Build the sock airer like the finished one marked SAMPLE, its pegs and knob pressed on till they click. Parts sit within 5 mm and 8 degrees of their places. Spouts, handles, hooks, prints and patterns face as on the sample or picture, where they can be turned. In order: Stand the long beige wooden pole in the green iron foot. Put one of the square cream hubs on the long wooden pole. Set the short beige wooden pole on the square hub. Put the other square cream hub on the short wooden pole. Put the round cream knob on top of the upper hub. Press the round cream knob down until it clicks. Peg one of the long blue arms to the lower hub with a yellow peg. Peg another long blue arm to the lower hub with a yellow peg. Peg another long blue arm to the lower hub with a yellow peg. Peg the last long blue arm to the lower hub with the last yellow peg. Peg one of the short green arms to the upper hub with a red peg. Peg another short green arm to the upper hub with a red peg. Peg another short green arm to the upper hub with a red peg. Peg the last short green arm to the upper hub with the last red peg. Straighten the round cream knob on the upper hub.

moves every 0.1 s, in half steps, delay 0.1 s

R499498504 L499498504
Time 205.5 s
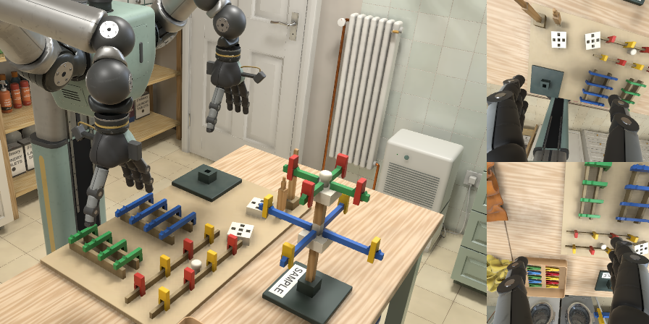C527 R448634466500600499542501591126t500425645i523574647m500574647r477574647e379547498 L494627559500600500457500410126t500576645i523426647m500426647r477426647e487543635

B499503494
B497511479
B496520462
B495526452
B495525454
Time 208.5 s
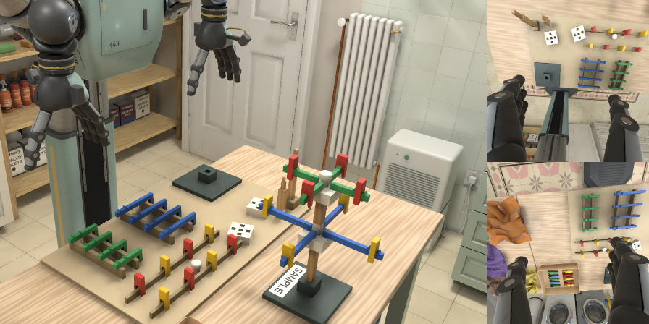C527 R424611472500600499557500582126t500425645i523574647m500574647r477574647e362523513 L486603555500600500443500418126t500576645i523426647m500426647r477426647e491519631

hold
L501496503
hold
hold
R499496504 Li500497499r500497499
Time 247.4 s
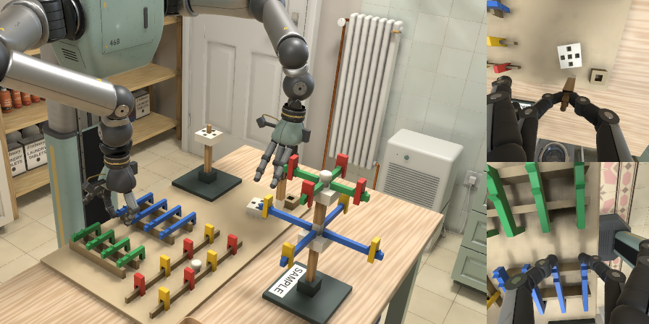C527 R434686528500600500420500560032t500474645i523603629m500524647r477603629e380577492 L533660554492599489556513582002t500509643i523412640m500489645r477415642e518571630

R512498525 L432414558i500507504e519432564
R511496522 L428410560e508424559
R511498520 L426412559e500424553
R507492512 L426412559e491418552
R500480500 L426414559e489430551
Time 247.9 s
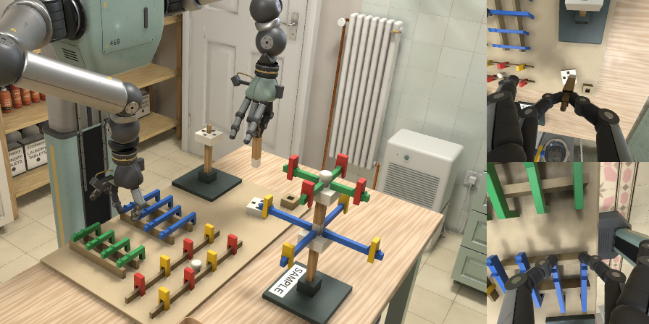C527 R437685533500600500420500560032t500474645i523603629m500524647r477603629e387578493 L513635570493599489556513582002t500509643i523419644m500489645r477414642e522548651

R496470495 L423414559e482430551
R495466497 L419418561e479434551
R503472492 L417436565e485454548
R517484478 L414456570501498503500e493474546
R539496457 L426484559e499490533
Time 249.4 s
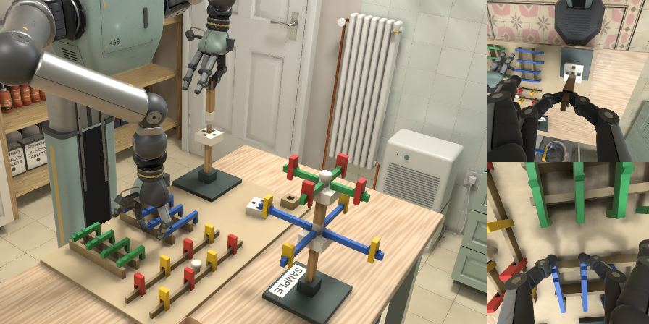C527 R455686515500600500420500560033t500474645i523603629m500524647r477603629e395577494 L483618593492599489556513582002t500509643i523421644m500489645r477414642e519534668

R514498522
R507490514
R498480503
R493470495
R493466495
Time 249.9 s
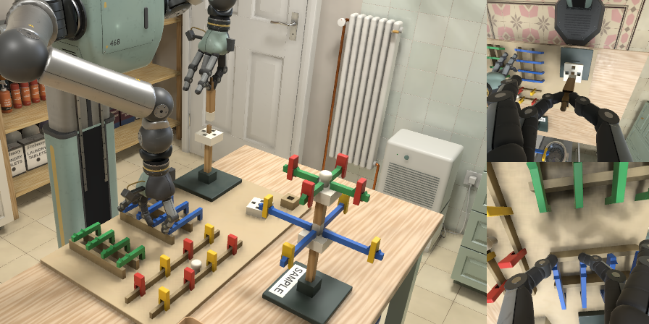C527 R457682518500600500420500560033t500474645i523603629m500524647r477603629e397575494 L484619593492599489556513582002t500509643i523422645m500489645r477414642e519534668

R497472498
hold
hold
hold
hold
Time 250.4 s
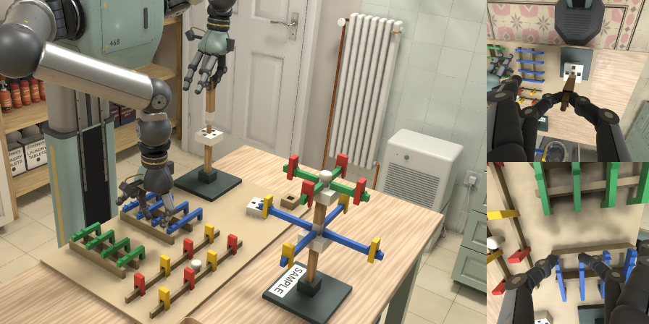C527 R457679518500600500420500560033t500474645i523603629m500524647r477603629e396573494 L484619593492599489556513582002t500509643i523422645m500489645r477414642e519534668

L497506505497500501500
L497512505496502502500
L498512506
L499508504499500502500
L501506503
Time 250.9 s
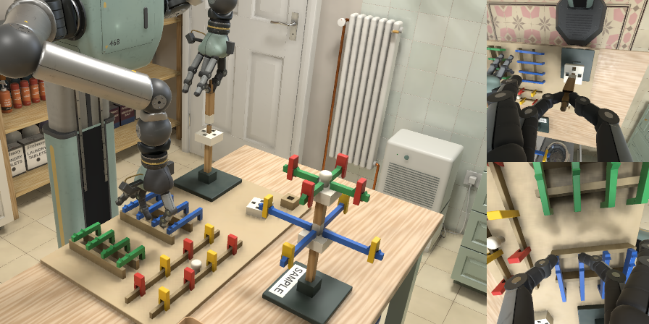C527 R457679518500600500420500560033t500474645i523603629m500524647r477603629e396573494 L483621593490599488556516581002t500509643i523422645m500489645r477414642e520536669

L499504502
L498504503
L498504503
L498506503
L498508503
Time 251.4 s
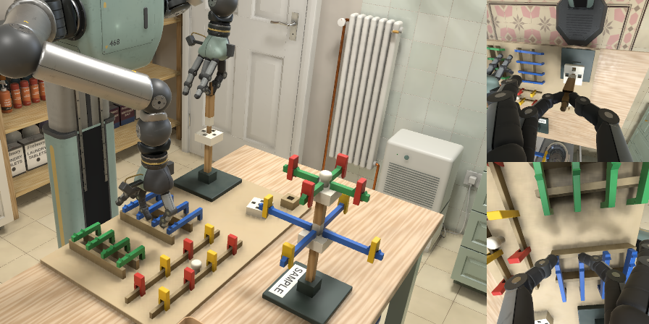C527 R457679518500600500420500560033t500474645i523603629m500524647r477603629e396573494 L483623593490599488556516581002t500509643i523422645m500489645r477414642e521537669

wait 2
L501502503t500464474
hold
L499504502
L499512502
L499522502m500553445
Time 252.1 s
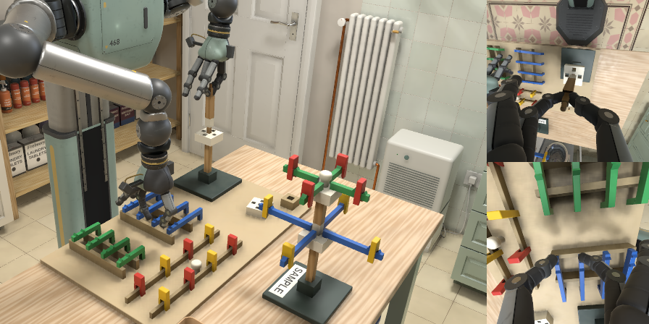C527 R457679518500600500420500560033t500474645i523603629m500524647r477603629e396573494 L483623593490599487556516581002t500508643i523422645m500489645r477413642e521537669

L499528502501500503500
L499530502
R501498503 L501530503
L498526503
L498518503t500463471m500553449
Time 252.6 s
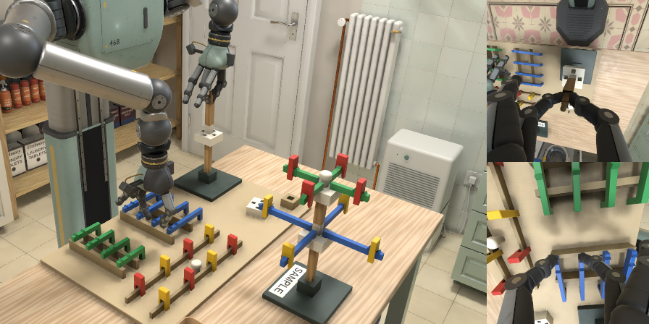C527 R457679518500600500420500560033t500474645i523603629m500524647r477603629e396573494 L484628593489599487556516581001t500508643i523422645m500489645r477413642e523541667

hold
hold
hold
hold
hold
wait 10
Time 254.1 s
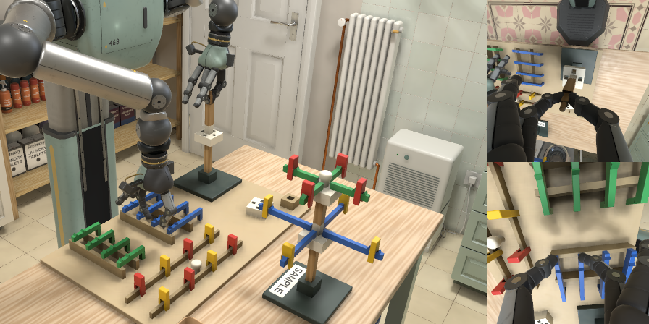C527 R457679518501600500420500560033t500474645i523603629m500524647r477603629e396573494 L483628593489599487556517581001t500507642i523422645m500488645r477413641e523541667

hold
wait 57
R501498498 L499516504t500465473m500552452
R511492491t500496500m500504500 L498508503t500481490m500531483r500499499
R525484478t500493500m500507500 L498502503t500501500m500501500r500499500
R541478460501498503500 L498500503m500501500
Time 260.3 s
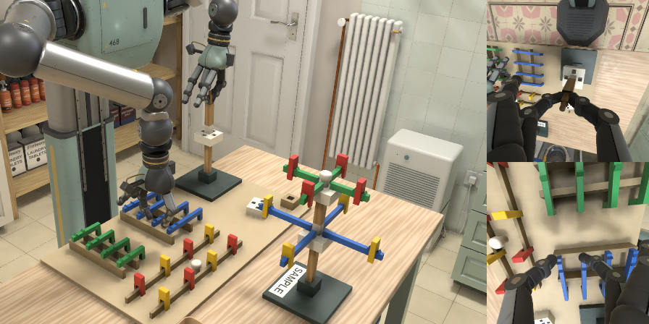C527 R459678516500600500420500560036t500473645i523603629m500526647r477603629e397573494 L483628593489599487556517581002t500508642i523422645m500488646r477414642e523541667

R557476445502498504500 Lt500501500m500501500r500499499
R568484435503498502500e560492519 Lm500501499
R571498432503498502500e572498525 L499498502t500501500m500501499r500501501
R567514434501498503500 L499484502t500506500i500497499m500497499r500499500
R559526441501498503500 L499464502t500514501i500486492m500492499r500491494e488480507
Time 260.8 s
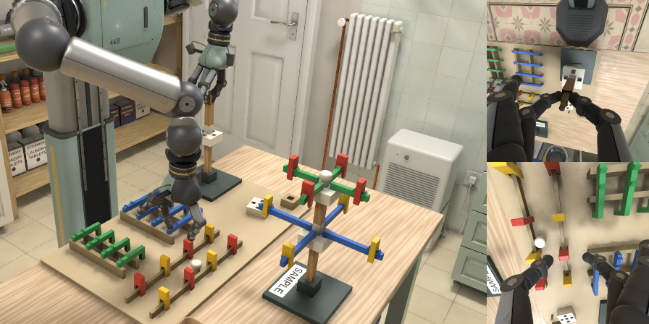C527 R477676497497600503419496558046t500467645i523603629m500531647r477603629e413572500 L483627593489599488556516581009t500511643i523421645m500485646r477413641e523540667

R541526458 L498444503t500518501i500486492m500487500r500489492e483470515
R524518475 L503440499t500517502i500487492m500487501r500492494
R510508490498500499500 L527474475503496499500t500514501i500488491m500488501r500495496
L556516446505492496500t500513501i500490492m500489501r500495496
R499502497500500500500 L571560435507492497500t500513500i500492494m500488500r500494495
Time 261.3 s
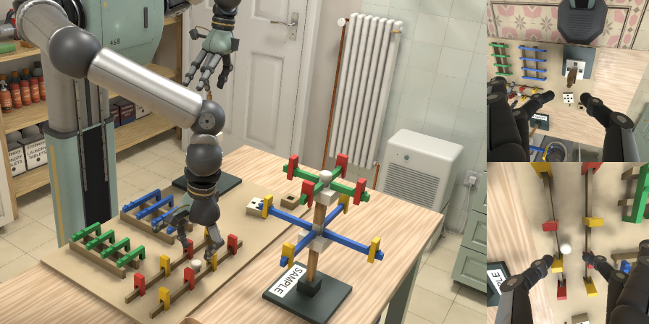C527 R484680491496600503418495558046t500467645i523603629m500531647r477603629e421576504 L490619587491599489553514583047t500532645i523402633m500468647r477402634e520536664

L568584440505492496500t500513500m500488500e504538430
L559602448505490493500t500513500m500488500r500497497e504546430
L548606458505492493500t500510500m500491500e506556431
R497494505 L543610462503492495500t500507500i500498498e505566433
L544612460502492494500r500497497e499568434
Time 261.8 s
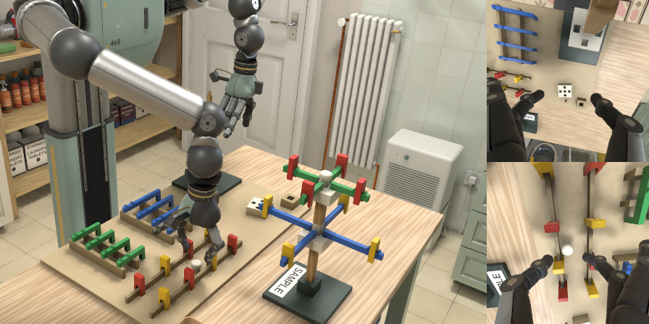C527 R484680490496600504418494557046t500467645i523603629m500531647r477603629e421576504 L504643573494600494548508587076t500547645i523399631m500453647r477400631e521545649

L547614459502492494500e493572432
L545612458503492495500e487574433
L544610460503492495500e482578434
L542602463502492494500e477578438
L531578473501494496500e476558450
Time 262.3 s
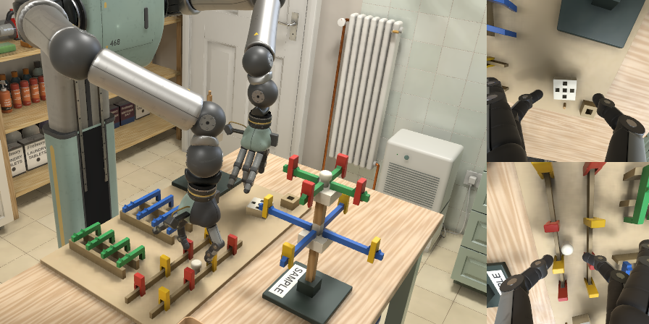C527 R484680490496600504418494558046t500467645i523603629m500531647r477603629e421576504 L518676561498600498540502592079t500549645i523399631m500452647r477400631e517568628

L518550484501496496500e480540465
L509526494
L502508501
hold
hold
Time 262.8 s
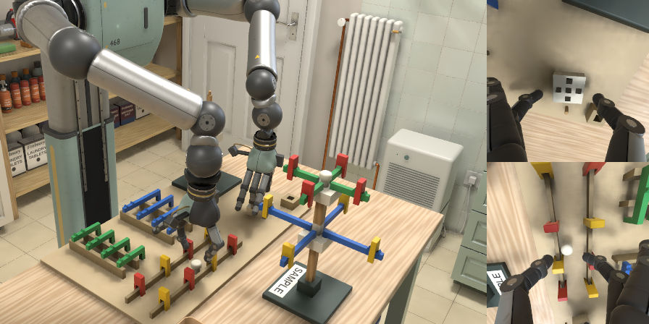C527 R484680490496600504418495558046t500467645i523603629m500531647r477603629e421576504 L521683558500600499539501592079t500549645i523399631m500452647r477400631e514573624

L499510504t500497500i500498498m500502500r500498498
L502522504499498502500t500495500m500505500
L501528503
L501524503t500495500i500498498m500508500
L498520503t500479497i500501500m500531494r500500499
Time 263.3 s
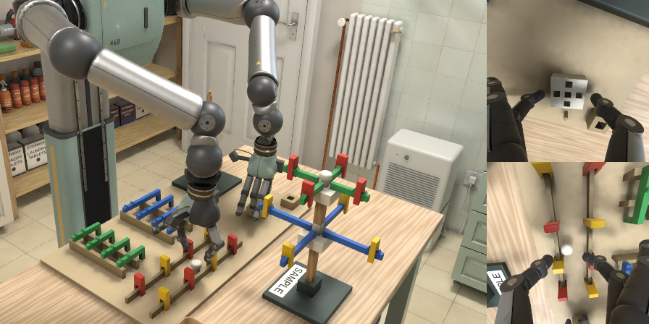C527 R484680490496600504418494558046t500467645i523603629m500531647r477603629e421576504 L522688558499600498538502593070t500545645i523400631m500457647r477401632e514577624

L498518503t500501500i500498498m500501500r500497497
L498510503t500502500i500496496m500493500
Lt500506500i500496496m500488501r500496496
L501500503t500503500i500496496m500493500
Lm500498500r500496496
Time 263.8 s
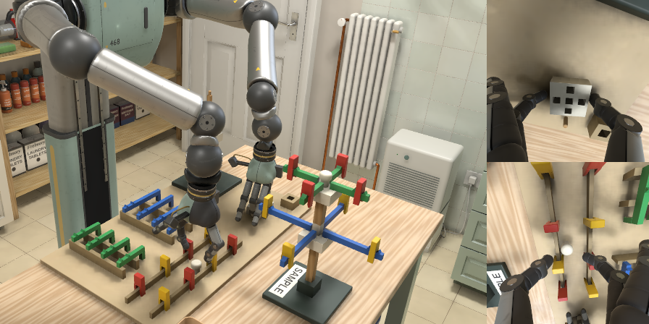C527 R484680490496600504418494558046t500467645i523603629m500531647r477603629e421576504 L522691558500600498538502593069t500544645i523402633m500457646r477402633e514579623

Lt500498500m500502500
Lt500494500m500506500
Lt500491500m500510500
Lt500497500m500502500
Lt500488499i500497497m500518497r500496497
Lt500470492i500499499m500542484r500499499
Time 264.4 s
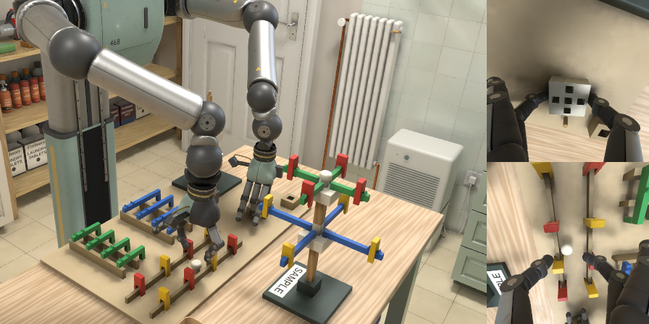C527 R484680490496600504418494558046t500467645i523603629m500531647r477603629e421576504 L522691558500600498538502593057t500538645i523402633m500463646r477402634e514579623

Lt500455481i500502502m500560465r500502502
Lt500453477i500504503m500561460r500506505
L498496503t500453477i500505503m500561460r500506505
L498486503t500455479i500505503m500560462r500506505
L497472505t500457481i500506504m500559465r500505504
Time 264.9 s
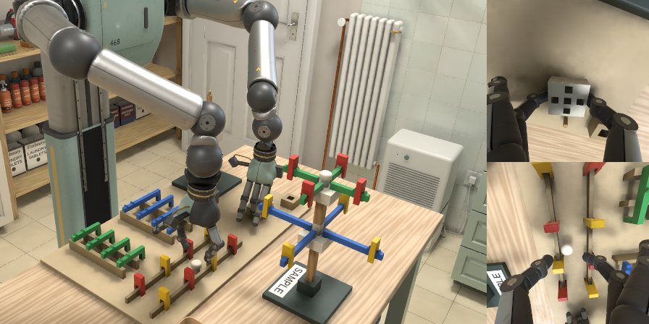C527 R484680490496600504418494558046t500467645i523603629m500531647r477603629e421576504 L521690558499600498538502593050t500534644i523408638m500466646r477406637e514579623

L487446515t500458482i500507504m500558466
L475420526t500459482i500507504m500558467
L467402533r500501501e515428535
L464396536t500459483i500505503m500557468
L462394535
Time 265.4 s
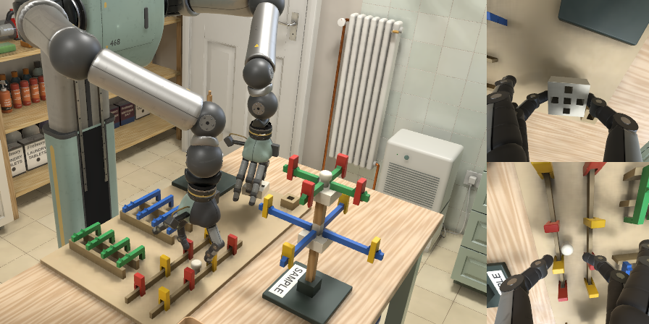C527 R484680490496600504418494558046t500467645i523603629m500531647r477603629e421576504 L517674562500600498538502593050t500534644i523416642m500466646r477412641e518567630

L462394535
L462394535
L461394536e494434534
L461394536e489434534
L462392535e476420535
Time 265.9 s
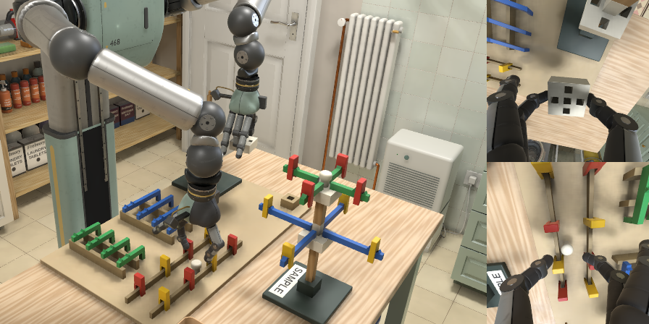C527 R484680490496600504418494558046t500467645i523603629m500531647r477603629e421576504 L506643572500600498538502593050t500534644i523420645m500466646r477411640e518545644

R498498503 L461396536e471420536
L458394537e466420540
L453402541502504501500e465428541
L450414546502510501500e469442542
L443448551502522501500t500460484m500556469e484466538
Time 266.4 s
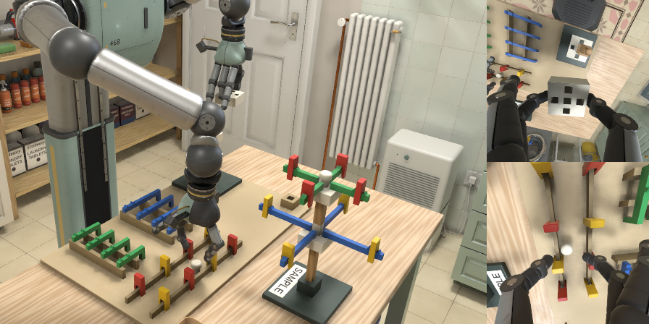C527 R484680490496600504418494558046t500467645i523603629m500531647r477603629e421576504 L495618581500600498539502592050t500534644i523420645m500466646r477411640e511527654

L442488553503530502500e498488525
L457516538503524502500e506502509
L476524520502514501500
L489518509
hold
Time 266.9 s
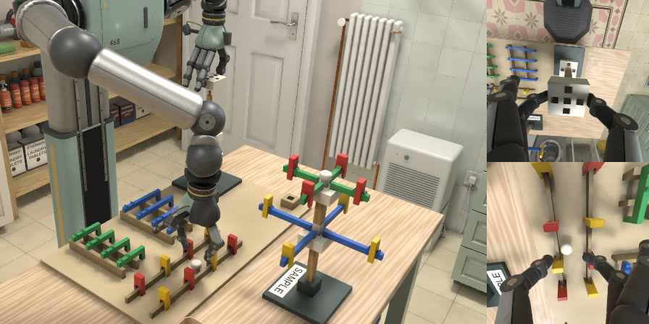C527 R484680491496600504418494558046t500467645i523603629m500531647r477603629e422576504 L483615592499600500557501582050t500534644i523420645m500466646r477411640e510523660

hold
hold
L497502505499500502500
L497508505
L498508503
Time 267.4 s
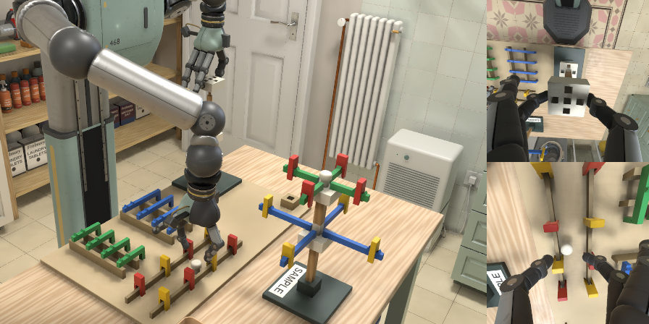C527 R484680491496600504418495558046t500467645i523603629m500531647r477603629e422576504 L483616592499600500557501582050t500534644i523420645m500466646r477411640e511524660

L499504502
L499504502
L498504503
L498506503
L498506503
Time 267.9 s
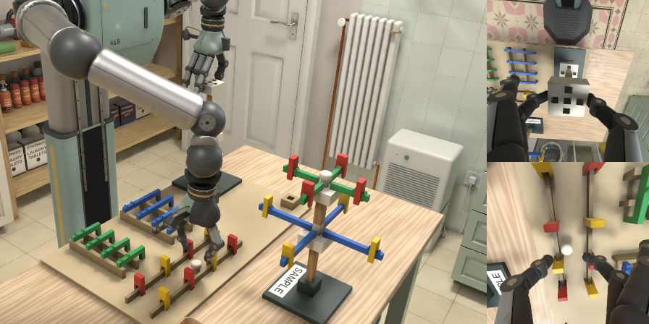C527 R484680491496600504418494558046t500467645i523603629m500531647r477603629e422576504 L483618592498600500557501582050t500534644i523420645m500466646r477411640e511525659

L501504503
hold
hold
L498498503
L498500503
L498502503500502500500
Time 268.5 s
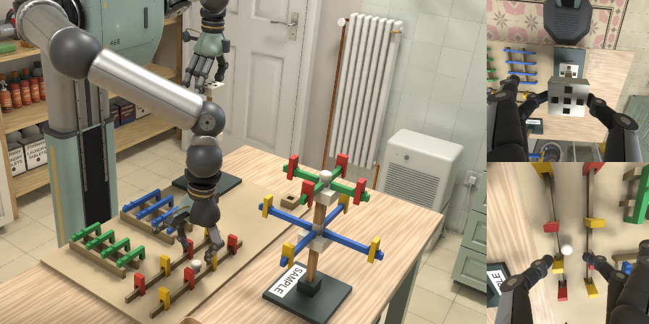C527 R484680491496600504418494558046t500467645i523603629m500531647r477603629e422576504 L483619592498600500557501582050t500534644i523420645m500466646r477411640e512525659

L499506502
L499508502
L499508502
L499508504
L499510504
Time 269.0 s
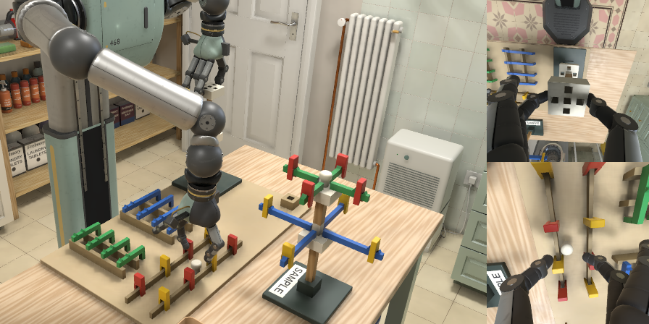C527 R484680490496600504418494558046t500467645i523603629m500531647r477603629e422576504 L483621592498600500557501582050t500534644i523420645m500466646r477411640e512527658

L498516506
L498520506499498502500
L500520507
L501518506498498499500
L499510504
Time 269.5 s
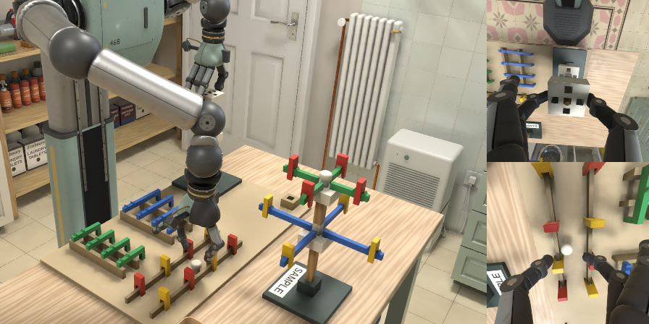C527 R484680491496600504418494558046t500467645i523603629m500531647r477603629e422576504 L483626593498600499556502583050t500534644i523420645m500466646r477411640e515530657

hold
hold
R499510502t500503500m500496500
R499522502t500505500m500495500
R498526503m500495500
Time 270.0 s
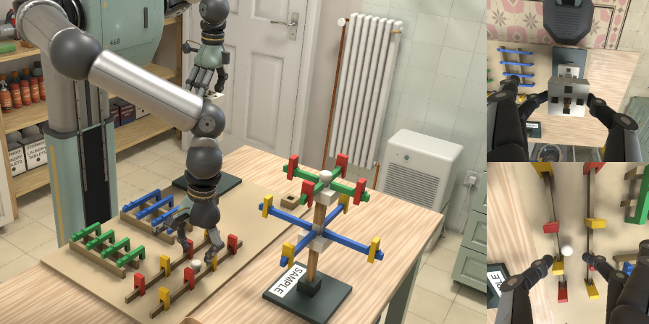C527 R484683490496600504418494558042t500469645i523603629m500529647r477603629e422577504 L483627593498600499556502583050t500534644i523420645m500466646r477411640e515530657

R499526504501498498500t500511497i500498502m500483495r500498502
R501522503t500501500i500500501m500499500r500500501
R498518503500500500500t500500501
R498510503
Rt500499501
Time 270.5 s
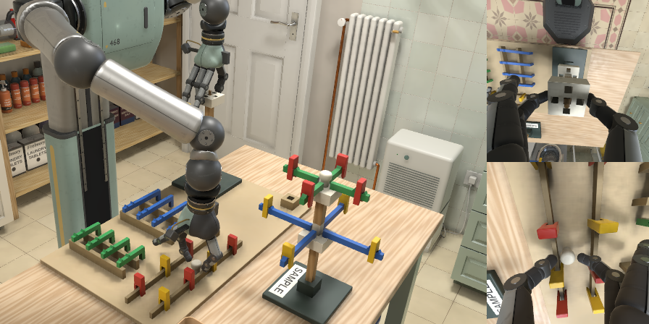C527 R484689491496600504418494557034t500473645i523601630m500525647r477601630e423581505 L483627593498600499556502583050t500534644i523420645m500466646r477411640e515530657

Ri500502498m500501500r500502498
Ri500502498r500502498
Rt500502500m500498500 Lt500469490m500546481
Rt500506500m500495500 Lt500489498m500517497
Rt500509500m500491500 Lt500501500m500500501
Rt500506500i500502498m500495500r500502498
Rt500506500m500495500 Lt500501500m500500499
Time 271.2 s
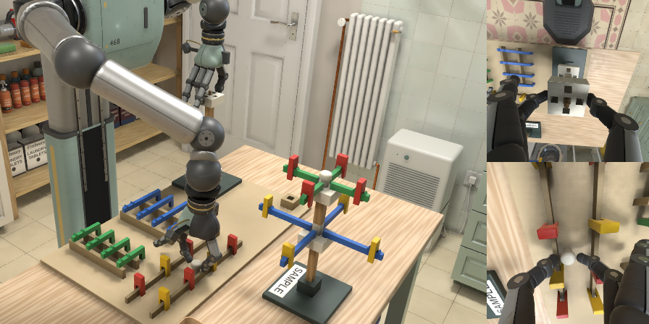C527 R484688491496600504418495557024t500478645i523601631m500520647r477601631e423581505 L483627593498600499556502583054t500536644i523420645m500464647r477411640e515530657

Rt500502499m500498499
Rt500519492i500501499m500473488r500501499 Lt500502500m500499499
Rt500534481i500498502m500453468r500498502 Lt500507500i500493496m500494500r500496497
Rt500544469i500495504m500446451r500495504 Lt500512500i500487492m500490500r500493495
Rt500544469i500493505m500448453r500493505 Li500484489m500490501r500489492
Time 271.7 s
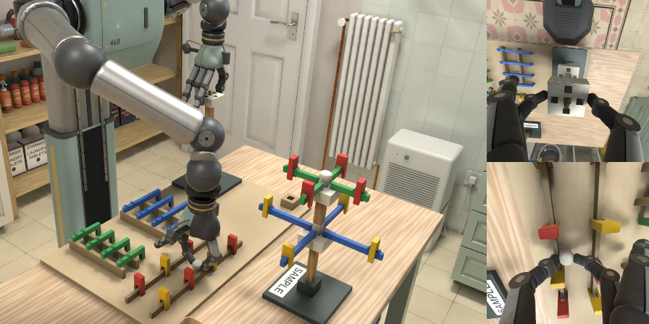C527 R484689490496600504418495557017t500480645i523598633m500514645r477598634e423581505 L483627593498600499556502583065t500542644i523414642m500459646r477408638e515530657

Rt500544469i500493505m500448453r500493505 Li500485489m500494500r500492494
Rt500543470i500493505r500493505 Lt500503500i500490492m500498500r500495496
R494496505i500493504m500447453r500493504 Li500493495r500496497
R494486505i500493504r500493504 Lr500496497
R493470510
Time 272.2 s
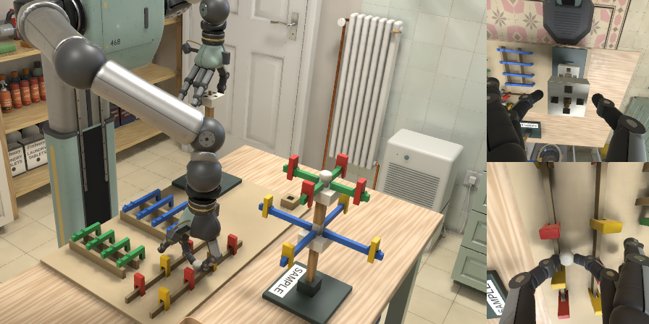C527 R484688490496600504418494557017t500481644i523586641m500515645r477586641e423580505 L483627593498600499556502583077t500548644i523398630m500453646r477400631e515530657

R496450534i500495503r500495503
R499434562i500495503m500446452r500495503
R500422578
R499416587e493452500 L501496503
R498414588e500442507 L501484503
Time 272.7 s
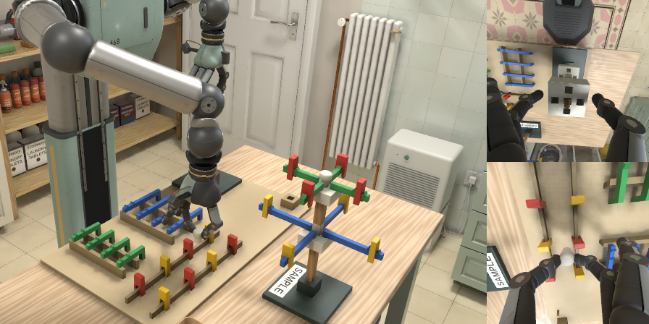C527 R484670506497600504418495557017t500481644i523581644m500515645r477581644e418570502 L483627593498600499556502583077t500548644i523398629m500453646r477398629e515530658

R496414587e507436514 L499468502e489482512
R497414585e511428522 L498450503e484474516
R496414587e512426528 L503442507500504500500e485474521
R499416587e514426533 L525456527500518500500e495484543
R499416587e514432536 L554474549500536500500e505494567
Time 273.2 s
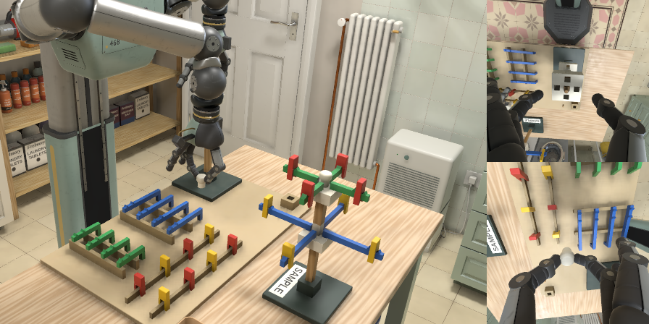C527 R484647529497600504418495557017t500481644i523580645m500515645r477580645e419550508 L485615595498600499561502579077t500548644i523398629m500453646r477398629e512524664

R500414589e512428542 L578484570500550500500e511502587
R500416589e512436542 L590490581498558499500e509508593
R499416587e511440544 L591498584498560499500e507514589
R499416587e508436552 L590506581499562497500e505520581
R497420590500500500500e512444554 L590514581499562497500e504526573
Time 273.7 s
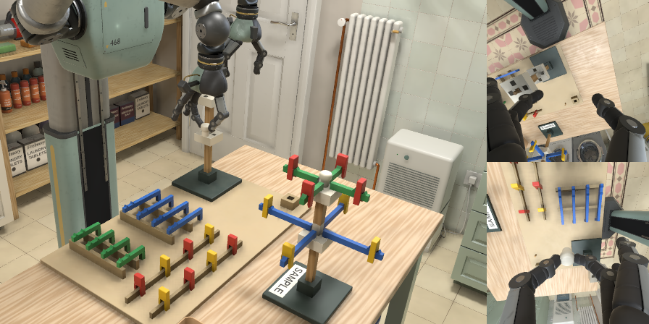C527 R484624553496600504418495557017t500481644i523580645m500515645r477580645e421531520 L509614615498600498593503538077t500548644i523398629m500453646r477398629e514527690

R496428594e517460550 L588520580501560498500e504528565
R496442601e524470550 L591524579502562497500e502530557
R497456607e525468559 L590526578501562496500e501530552
R498476610e528470565 L591526579499562497500e499528548
R497494604e534484557 L588524580499560497500
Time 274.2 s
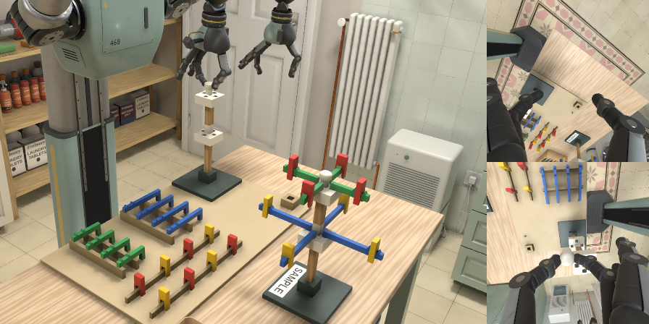C527 R484610582496600503418495557017t500481644i523580645m500515645r477580645e426521536 L535621637498600498598502481077t500548644i523398629m500453646r477398629e514535708

R496510573 L580520571501554496500
R496520541 L572518561502548497500
R495514514 L551512542502536497500
L532506524502524497500
L514502512501512498500
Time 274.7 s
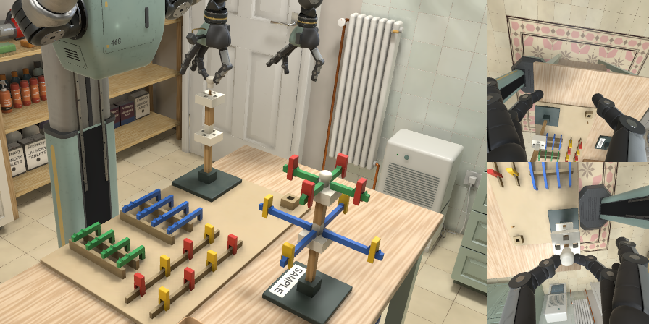C527 R484613593496600504418495557017t500481644i523580645m500515645r477580645e431522541 L552625652499600499583501445077t500548644i523398629m500453646r477398629e513540713

L501498506501504498500
hold
hold
hold
R498500499
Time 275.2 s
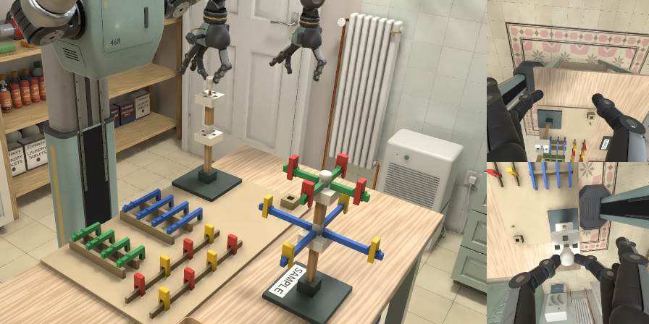C527 R484613593496600504418495557017t500481644i523580645m500515645r477580645e431522540 L553625653499600499582500443077t500548644i523398629m500453646r477398629e513540714

L496498495
L495498494
hold
L497498498
hold
hold
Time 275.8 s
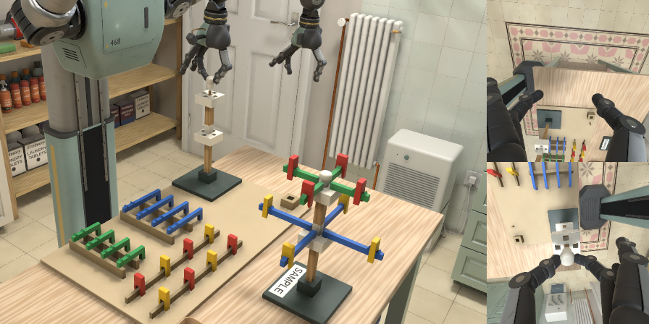C527 R484613593496600504418495557017t500481644i523580645m500515645r477580645e431522541 L552626652499600500582501443077t500548644i523398629m500453646r477398629e514540713

R496504499499498497500 Lt500498500m500503500
R493508500499494494500 Lt500495500m500508500
R494508498 L496496499t500482499i500503502m500527496r500504503
R496504499 Lt500499500i500500499m500501500r500500499
R497504501 Li500499499m500494501r500499499
R497504501 Lt500507501
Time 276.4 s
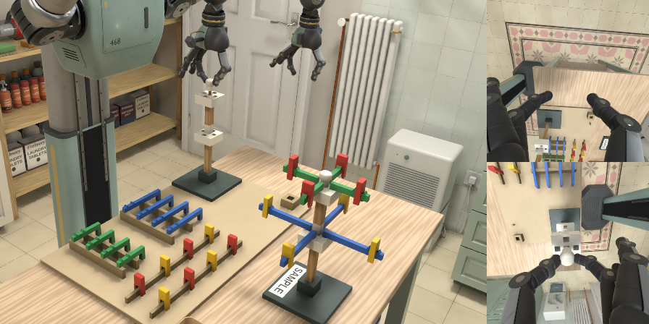C527 R483615593498600503416497555017t500481644i523580645m500515645r477580645e431522540 L552625652499600500582500443052t500539644i523400631m500469645r477400631e514540713

R497506498
R497508498
hold
hold
hold
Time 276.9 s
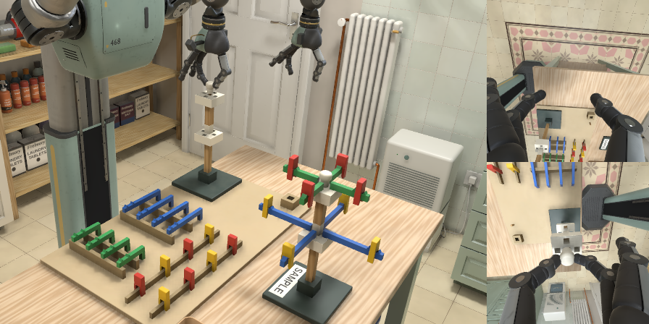C527 R483616593498600504416497555017t500481644i523580645m500515645r477580645e432523539 L552625652499600500582500443071t500546645i523397629m500457647r477398629e514540713

hold
hold
R494500498
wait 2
R496498499
L496498502
Rt500534481m500454467
R496504499t500513495m500481492
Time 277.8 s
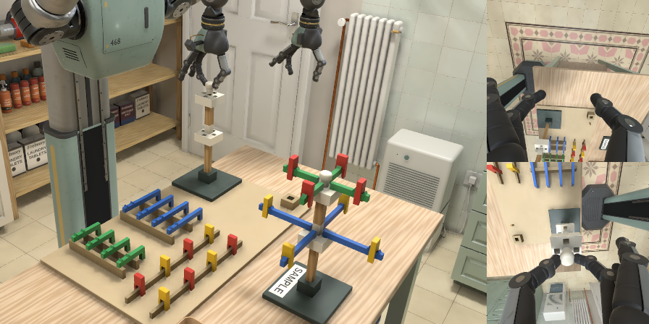C527 R483617593498600504416497555017t500481644i523580645m500515645r477580645e432523539 L552625652499600500582500443071t500546645i523397629m500457647r477398629e514540713

R496508499t500499500m500499500
Rm500499500
Rt500499500m500499500
Rm500499500
Rt500498500m500501500
